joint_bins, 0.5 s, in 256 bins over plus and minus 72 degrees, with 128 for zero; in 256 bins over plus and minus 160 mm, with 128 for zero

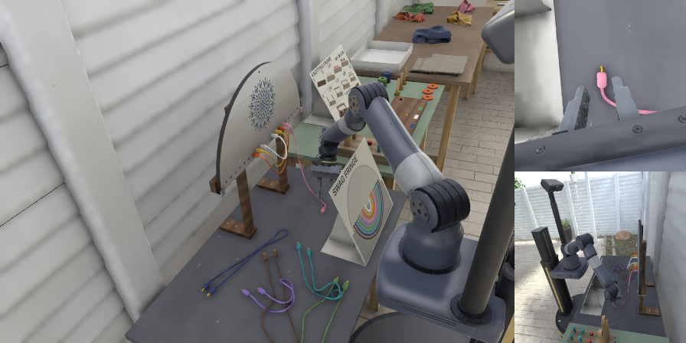R joints 40 69 63 20 73 -148, 468 -252 60, -9 49 -86, 99 14 -2, 32. Torso joints 511. Base. Camera 28 868 1040, 45 -69 -57, -87 -48 -10

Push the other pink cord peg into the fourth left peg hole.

126 130 135 130 111 130 62 128 128 128 128
